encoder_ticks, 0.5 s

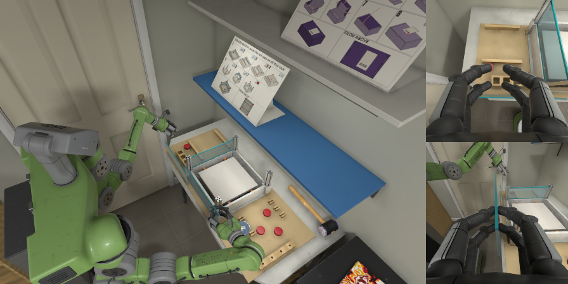R joints 26 -22 96 32 154 -164 84, 456 -134 290, 1 96 -28, 100 -1 0, 0, tips 18 -7 146, 18 6 146, -18 7 146, -18 -6 146. L joints 44 -13 83 51 62 -110 91, 542 482 229, 64 0 -77, 1 -100 1, 18, tips 18 17 147, 18 -17 147, -18 -17 146, -18 17 146. Torso joints 693. Base. Camera 169 -606 1240, 36 61 -70, 86 -51 0
2340,1800,3136,2417,3799,186,3003,0,18,-7,146,18,6,146,-18,7,146,-18,-6,146,2544,1905,2992,2634,2753,794,3078,18,18,17,147,18,-17,147,-18,-17,146,-18,17,146,693,0,0,2048

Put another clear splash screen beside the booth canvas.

2335,1813,3120,2419,3787,201,2993,0,18,18,131,18,-31,120,-18,-29,121,-18,30,121,2541,1917,2983,2625,2748,799,3076,18,18,17,147,18,-17,147,-18,-17,146,-18,17,146,693,22,10,2048
